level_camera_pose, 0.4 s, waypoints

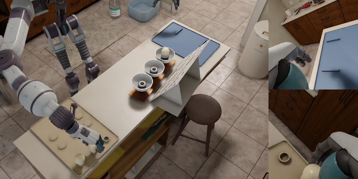R -210 1196 607, 0 100 1, 92 0 -39, 42, tips 21 26 153, 34 88 154, 9 89 154. L 224 1072 1639, 0 100 0, -99 0 14, 119, tips 22 22 148, 30 -138 149, 6 -138 150. Camera 1267, 0 78 63, 100 0 0
R447799402500600501592500461042t500500500i500500500m500500500 L556768660500600500401500514119t500500500i500500500m500500500

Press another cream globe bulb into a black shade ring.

R448793402500600501592500461027t502529493i498485497m500485496
